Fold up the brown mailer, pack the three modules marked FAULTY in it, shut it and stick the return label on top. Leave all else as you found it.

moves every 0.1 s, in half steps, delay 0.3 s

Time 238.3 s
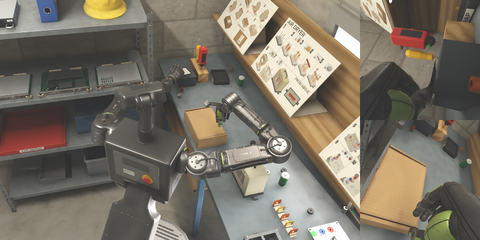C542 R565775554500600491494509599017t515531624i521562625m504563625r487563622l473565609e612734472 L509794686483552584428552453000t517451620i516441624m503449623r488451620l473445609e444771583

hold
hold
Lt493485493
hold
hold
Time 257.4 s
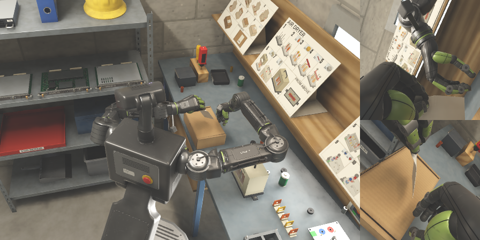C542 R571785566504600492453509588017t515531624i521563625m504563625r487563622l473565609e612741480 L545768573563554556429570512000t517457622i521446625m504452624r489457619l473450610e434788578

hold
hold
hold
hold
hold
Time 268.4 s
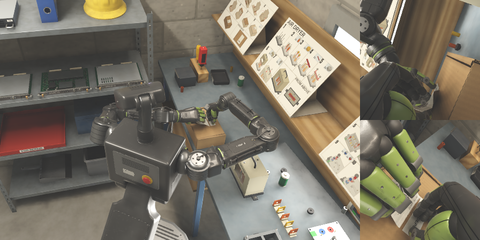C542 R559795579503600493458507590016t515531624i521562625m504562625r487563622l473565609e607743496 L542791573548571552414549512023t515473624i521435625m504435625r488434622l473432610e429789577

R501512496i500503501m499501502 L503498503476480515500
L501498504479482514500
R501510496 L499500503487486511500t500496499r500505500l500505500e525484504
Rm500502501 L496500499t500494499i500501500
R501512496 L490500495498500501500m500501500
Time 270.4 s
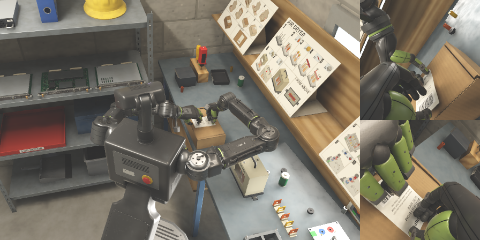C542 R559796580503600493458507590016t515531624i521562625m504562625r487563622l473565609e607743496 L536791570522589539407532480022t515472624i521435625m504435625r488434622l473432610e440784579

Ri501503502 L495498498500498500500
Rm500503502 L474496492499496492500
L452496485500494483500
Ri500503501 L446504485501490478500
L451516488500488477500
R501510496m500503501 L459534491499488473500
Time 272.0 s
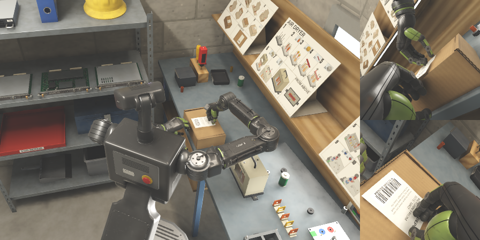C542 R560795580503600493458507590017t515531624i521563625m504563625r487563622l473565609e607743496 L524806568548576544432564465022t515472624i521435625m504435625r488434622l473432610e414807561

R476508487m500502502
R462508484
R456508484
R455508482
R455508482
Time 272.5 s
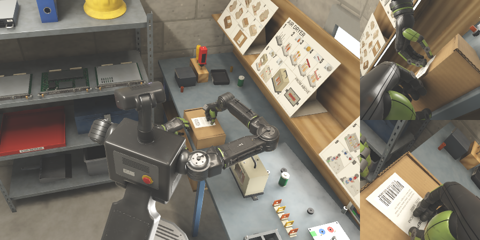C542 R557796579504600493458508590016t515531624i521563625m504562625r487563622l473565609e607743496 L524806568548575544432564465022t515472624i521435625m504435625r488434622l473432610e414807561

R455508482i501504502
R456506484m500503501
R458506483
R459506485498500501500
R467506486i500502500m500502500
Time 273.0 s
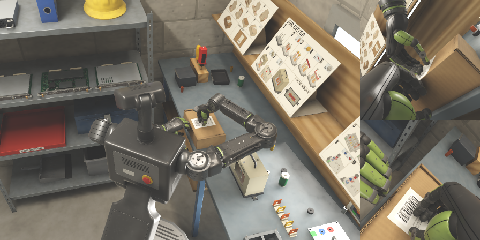C542 R546796575504600493458508590017t515531624i521563626m504562626r487563622l473565609e605742499 L524806568548575545432564465022t515472624i521435625m504435625r488434622l473432610e414807561

hold
hold
R497504497
Ri500501500
hold
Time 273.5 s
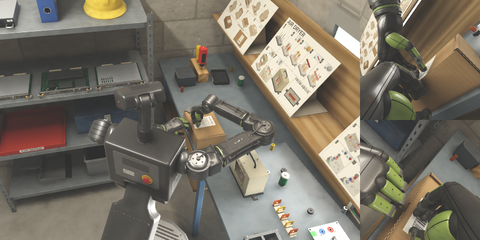C542 R539796573503600493458508591017t515531624i521563626m504563625r487563622l473565609e604741502 L524806568548575545432564465022t515472624i521435625m504435625r488434622l473432610e414807561

Rm500501500
R510498503m500500501
R529488515
R555482533
R575486548i500499500m500499500
R572498546m500499499
R555508535
R524510519i500499500
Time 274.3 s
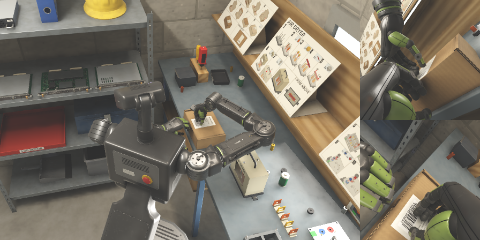C542 R545794577503600492458509590018t515531624i521564626m504563626r487563622l473565609e604741501 L524806568548575545432564465022t515472624i521435625m504435625r488434622l473432610e414807561

R487510500
R459508487e495492508 L497498499
R446508481
R442508481i500503501m500501501
R439508479i501504501
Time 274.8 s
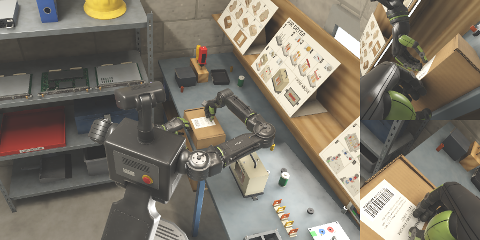C542 R556796585503600492458508590015t515531624i521561625m504562625r487563622l473565609e604744502 L524806568548575545432564465022t515472624i521435625m504435625r488434622l473432610e414807561

R441506479m500502501
R446502479i501505501
R476496481
R523488481i500504501m500502501
R565484481i500501500e527496452
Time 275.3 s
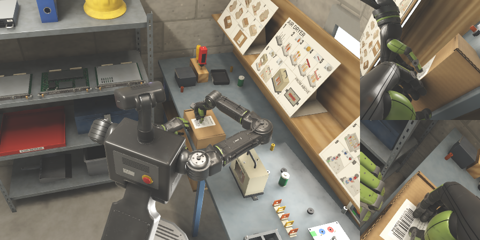C542 R542796581503600493458508590015t515531624i521560625m504561625r487563622l473565609e602742506 L524806568548575544432564465022t515472624i521435625m504435625r488434622l473432610e414807561

R590488478i500498500m500499500e533498437
R590496478e530510440
R574504482
R537510485
R495512487
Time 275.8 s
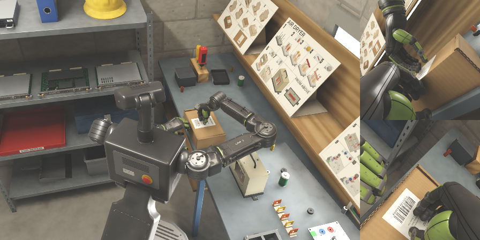C542 R548794577503600492458509590018t515531624i521565626m504564626r487563622l473565609e606741498 L524806568548575544432564465022t515472624i521435625m504435625r488434622l473432610e414807561

R463510486
R447510483i500501500m500501500
R440508481
R439508479
R442506481i500504501m500503501
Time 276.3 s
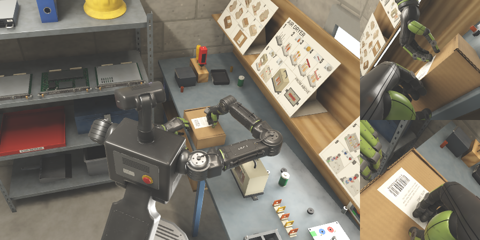C542 R558796572503600493458508591015t515531624i521560625m504561625r487563622l473565609e609744491 L524806568548575545432564465022t515472624i521435625m504435625r488434622l473432610e414807561

R444502480i500505501e487488524 L497496499
R456490484 L489488498
R473468491i500504501m500502501 L471476498
R488462496i500500501m500500501 L470476498
R495478498i500498500m500499500 L484486497
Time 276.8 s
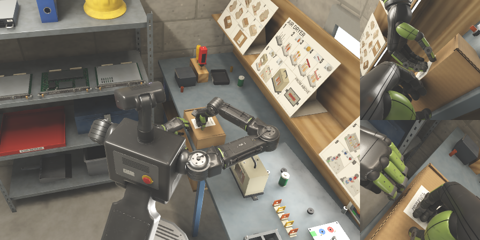C542 R544796568504600493458508591016t515531624i521561625m504562625r487563622l473565609e607742496 L524806568548575544432564465022t515472624i521435625m504435625r488434622l473432610e414807561

hold
hold
hold
hold
R507478491t500494500i500506500m500506500r500506500l500506500 L500476513497502503500t500507500i500493500m500493500r500493500l500494500
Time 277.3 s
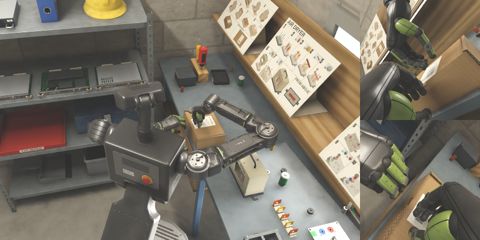C542 R540791567504600492458509590017t515531624i521563626m504563626r487563622l473565609e606739497 L519802568548575545432564465022t515472624i521435625m504435625r488434622l473432610e410805562

R515458484t500483500i500517500m500516500r501511500l500513500 L502452529495504508500t500514500i500486500m500486500r500488500l500487500
R520452480m500515500r500512500l500513500 L504442535493504511500r500488500
R520454480r500511500l500510500 L503442533493502509500l500493499e514438546
R519454481 L503444533495502508500
R517452481 L504444535495504508500
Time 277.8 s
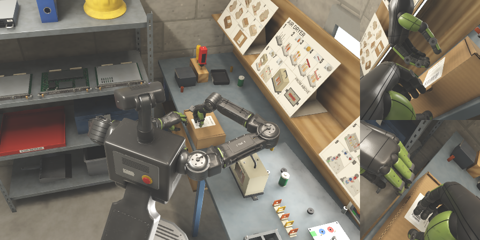C542 R542787565504600492458509590031t515524624i521570626m504570626r488569622l473572609e607738495 L520797571547578542429562465035t515478624i521428625m504428625r488427622l473425610e412800567

R519452481l500501500 L504444535495504508500
R519454482 L503444533495504508500
R519454482 L503444531493504509500
R517456483e501484478 L502446529495502508500
R509472488 L500466519498502505500
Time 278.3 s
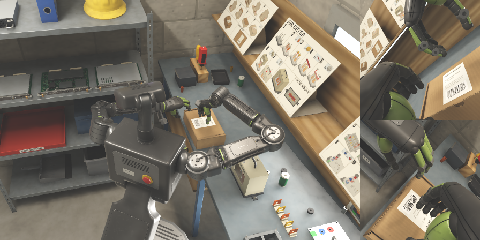C542 R548774560504600492458509590050t515514624i521579626m504579625r487580622l472581609e609734487 L521782581541584536423553464049t515485624i521421625m504421625r488421622l473418609e415784577

R501490496 L499488504
hold
hold
hold
hold
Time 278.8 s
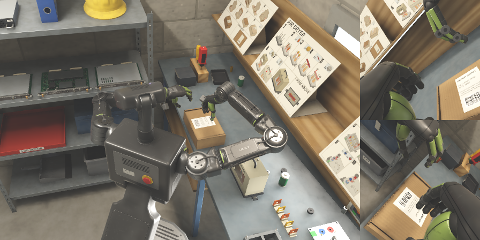C542 R551766557504600492458509590050t515514624i521579626m504579625r487580622l472582609e609731483 L521772587536588532420547463050t515486624i521421625m504421625r488421622l473418609e418774581

hold
R499500498 L499500498
hold
R499498498
hold
hold
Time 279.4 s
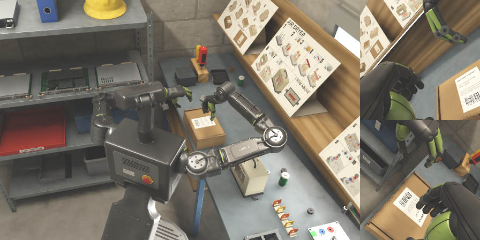C542 R551766557504600492458509590050t515514624i521579626m504579625r487580622l472582609e609732483 L522772587537588532420547463050t515486624i521421625m504421625r488421622l473418609e418774581

hold
hold
hold
hold
hold
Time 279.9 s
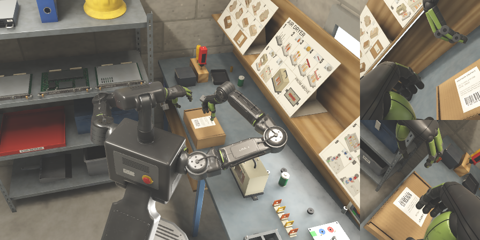C542 R551766557504600492458509590050t515514624i521579626m504579625r487580622l472582609e609732483 L522772587537588532420547463050t515486624i521421625m504421625r488421622l473418609e418774581

hold
hold
hold
hold
hold
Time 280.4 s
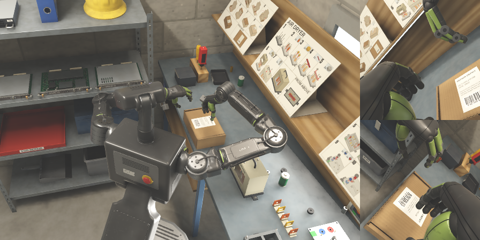C542 R551766557504600492458509590050t515514624i521579626m504579625r487580622l472582609e609732483 L522772587537588532420547463050t515486624i521421625m504421625r488421622l473418609e418774581

done
